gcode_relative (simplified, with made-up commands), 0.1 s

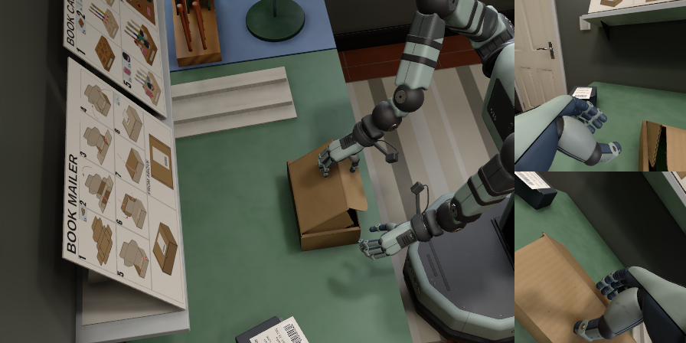R 526 -15 153, 9 2 -100, 100 -3 9, 55, tips 14 6 105, 18 74 105, 3 74 105, -10 74 102. L 511 180 152, 54 -55 -63, -77 -63 -11, 34, tips 13 -16 104, 17 -63 105, 4 -62 105, -11 -63 102. Base. Camera 833 936 1653, -6 -55 -83, -98 21 -7

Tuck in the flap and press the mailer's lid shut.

T1 G91 G1 X0.2 Y-1.1 Z0.3
T2 G91 G1 X0.0 Y0.0 Z0.0 A0.0 B0.0 C0.0 S33.7
